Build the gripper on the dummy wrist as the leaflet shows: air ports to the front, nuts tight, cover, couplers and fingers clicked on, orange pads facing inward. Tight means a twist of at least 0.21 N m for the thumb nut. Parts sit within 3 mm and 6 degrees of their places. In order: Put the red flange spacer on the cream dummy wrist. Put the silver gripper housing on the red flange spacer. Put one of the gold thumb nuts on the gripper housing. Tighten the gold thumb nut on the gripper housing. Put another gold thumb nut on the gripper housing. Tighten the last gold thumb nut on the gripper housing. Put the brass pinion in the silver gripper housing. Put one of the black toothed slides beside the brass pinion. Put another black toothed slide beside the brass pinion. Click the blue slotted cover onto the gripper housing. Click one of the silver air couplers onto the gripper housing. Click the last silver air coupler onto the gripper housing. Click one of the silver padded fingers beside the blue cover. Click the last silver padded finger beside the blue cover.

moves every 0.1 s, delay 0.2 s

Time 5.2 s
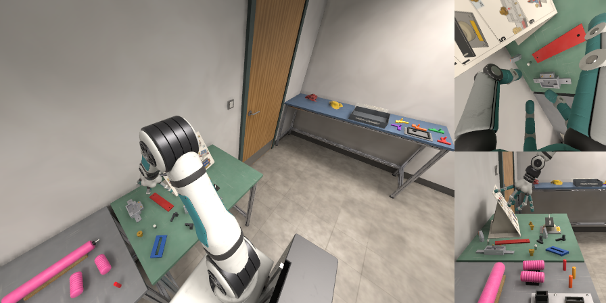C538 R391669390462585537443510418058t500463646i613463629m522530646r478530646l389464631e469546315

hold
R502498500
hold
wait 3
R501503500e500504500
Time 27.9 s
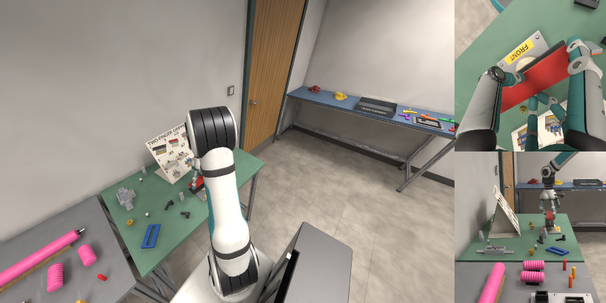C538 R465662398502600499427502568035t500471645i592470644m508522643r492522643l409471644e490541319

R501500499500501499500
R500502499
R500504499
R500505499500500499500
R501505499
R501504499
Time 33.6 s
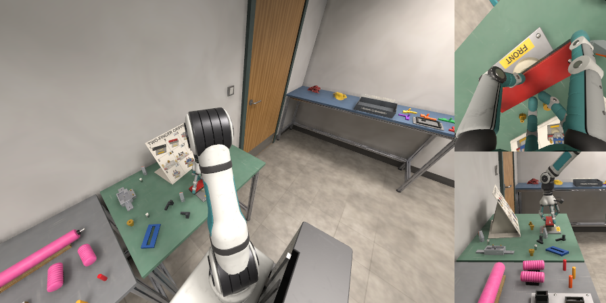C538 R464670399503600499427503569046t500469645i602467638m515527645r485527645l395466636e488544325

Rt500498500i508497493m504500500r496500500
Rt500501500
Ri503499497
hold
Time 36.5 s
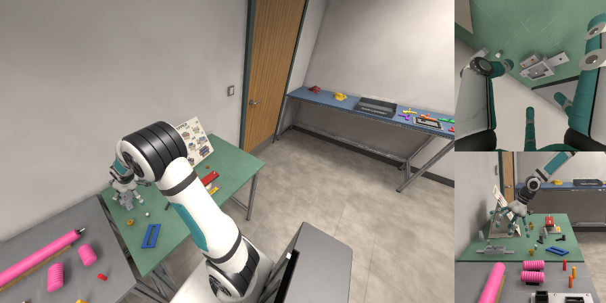C538 R364663374456584530428486432097t500443647i613463629m533546647r467546647l387463629e459549311

R502508500
hold
hold
hold
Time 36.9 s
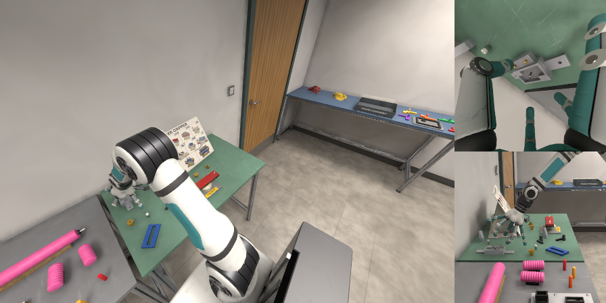C538 R362669373454584530430487430097t500443647i613463629m533546647r467546647l387463629e456551312

hold
hold
R502498501
hold
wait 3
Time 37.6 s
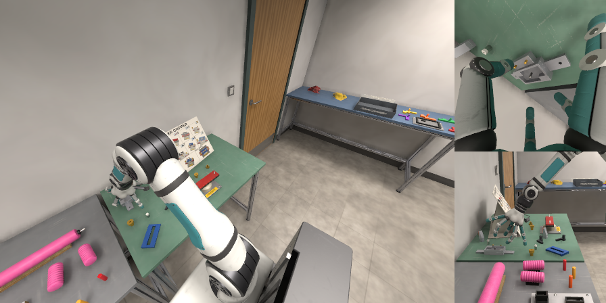C538 R362669374454584530430487430097t500443647i613463629m533546647r467546647l387463629e457551312

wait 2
R499502502498500497500
R495505504495500493500
R491508506492500488500
R489511508490500485500
R488512509489500483500
R488513509489500483500
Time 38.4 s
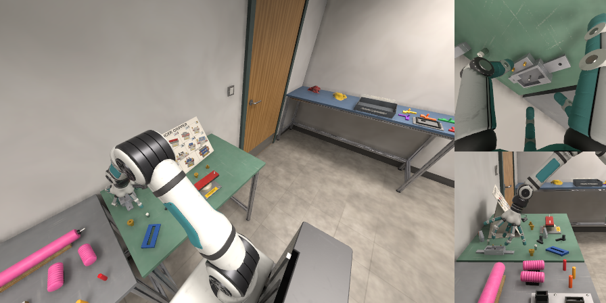C538 R359672375466591522429490431097t500443647i613463629m533546647r467546647l387463629e450559317

R489512508490500484500
R490511507491500485500
R492513506492500489500
R496517504495500493500
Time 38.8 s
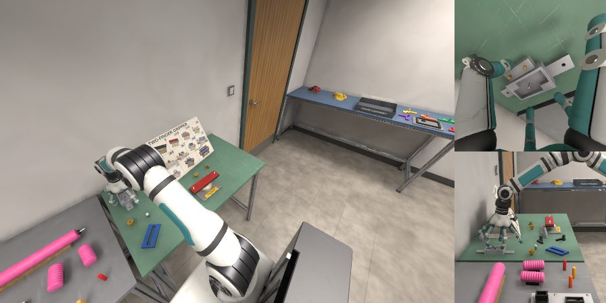C538 R354678378490599507427497432097t500443647i613463629m533546647r467546647l387463629e438578324

R499516502497500496500
R500512500
R501507500
hold
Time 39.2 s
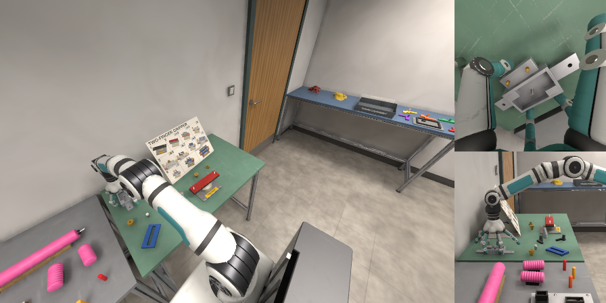C538 R353685380501600499427500432097t500443647i613463629m533546647r467546647l387463629e433590327

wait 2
Rt500502500m499498500r501498500
Rt500506500m497496500r503496500
Rt500509500m495493500r505493500
Rt500511500m493491500r507491500
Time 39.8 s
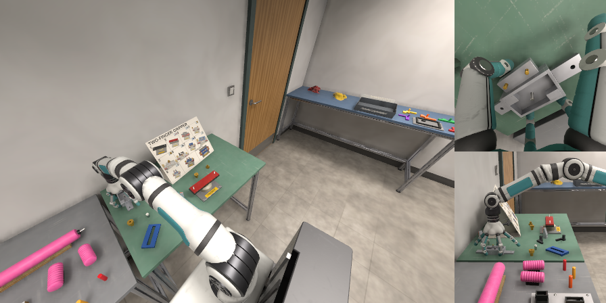C538 R352687380500600499427500432096t500444647i613463629m533545647r467545647l387463629e433590328

Rt500503500i500500501m498498500r502498500l500500501
Rt500515496i496501503m493490497r507490497l504502503
Rt500527491i494502505m488481494r513482494l506502505
Rt500532488i492503507m485478492r515478492l508503507
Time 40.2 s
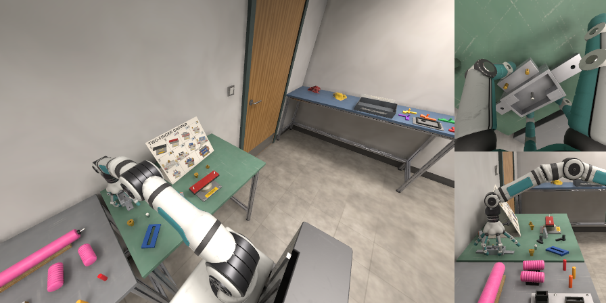C538 R352687380500600500427500432087t500448647i613463629m530541647r470542647l387463629e433590328

R501499500t500534488i495502504m484475491r515476492l505502504
Ri497501502l503501502
Ri498501501m486475491r514475492l502501501
hold
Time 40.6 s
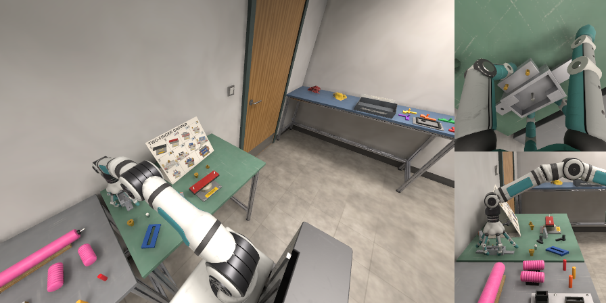C538 R352687380500600499427500432083t500450646i601467639m528541646r472541646l399467639e433590328

hold
R501490500
R502481500i504499498m487474491r513475492l496499498
R506474499502501502500
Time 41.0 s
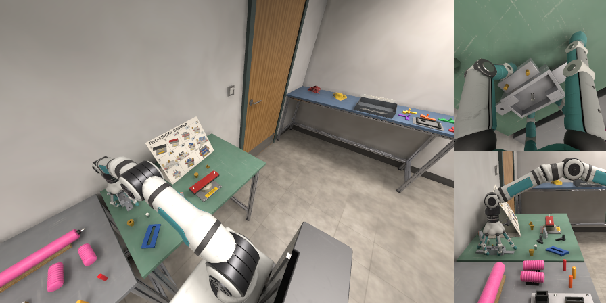C538 R352687380500600499427500432083t500450646i596469643m528541646r472541646l404469643e433590327

R512473498503503504500
R520477497504505506500m491474492r509474492
R527484495504507508500i499500500m495473493r504474493l501500500
R530487494505509510500i498500501m497473493r502473493
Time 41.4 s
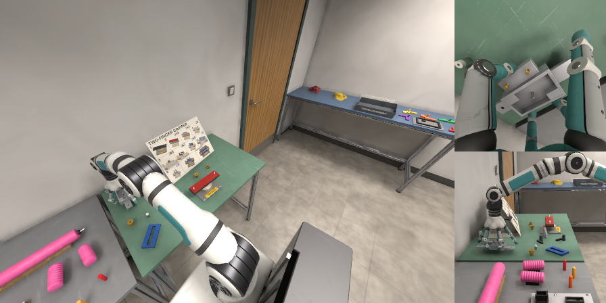C538 R355677379496600503425499434079t500450646i599468640m522540645r478541646l401468640e440576324

R532486493506510511500i497500501m498473493r501473493l503500501
R537485492507510512500i496501502m499472493l504501502
R541484492507511513500m500472493r500473493l505502503
R546483492507513515500i495502502m501472493r499473493l505502503
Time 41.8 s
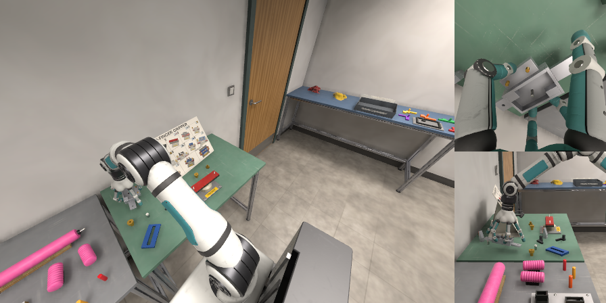C538 R368672377482597513417492445079t500450646i597468642m522540646r477540646l403468641e454556317

R551482493506516515500
R554484498503519513500i496501502m502473493r497473494l503501501
R553486503500521510500i497501501m503473493r496473494
R552488509497523507500r495473494
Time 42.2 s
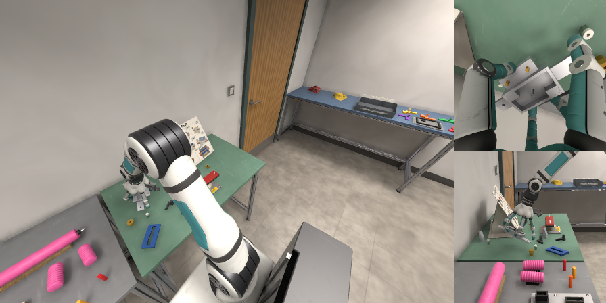C538 R387665374465590528410477462079t500449646i591470644m523539646r478539646l408470644e472542308

R552489513495524505500m504473493r494473493l501500500
R552488514495524504500
R552486514495524503500m506473493r492473493
R552485514495523503500
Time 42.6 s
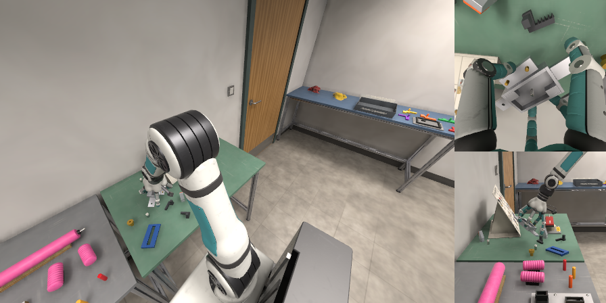C538 R410661378467587536406466496078t500448646i588471645m524538646r477539646l410471645e484536302

R551484514496522503500m507473493r491473493
R551486515494521500500m508473494r490474494
R551489517491520498500m509473494
R550495519486518495500m510474493r489474493
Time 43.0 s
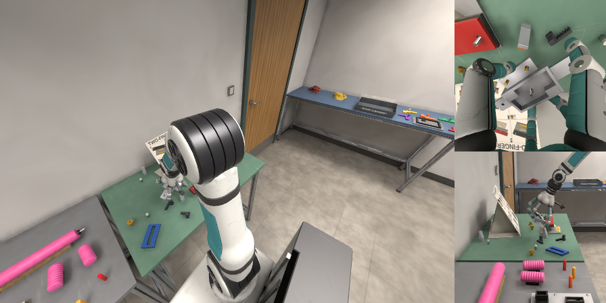C538 R431655384475588540412462529078t500448647i588471645m524538646r476538646l411471645e493534296

R548500520482515492500
R545504521479513491500
R542506520479511491500
R534510516482508493500
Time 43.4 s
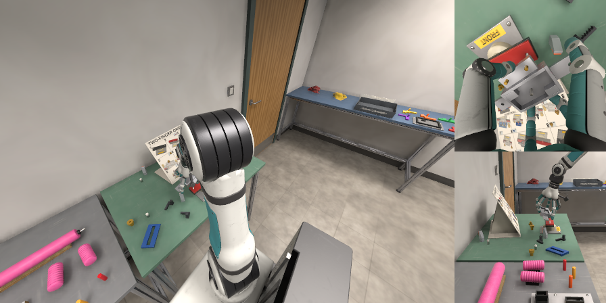C538 R453654391490597523421478557079t500447647i588471645m524537646r475537646l411471645e493535304

R524513511487505495500
R513514505493503497500
R504513501
R501507499
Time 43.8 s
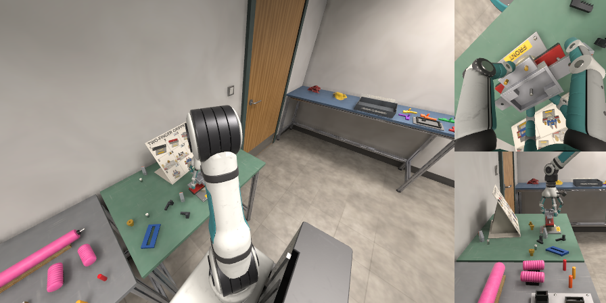C539 R466660397500600500427500568079t500447647i588471645m525537646r474537646l411471645e491540317

R500502499
hold
hold
hold
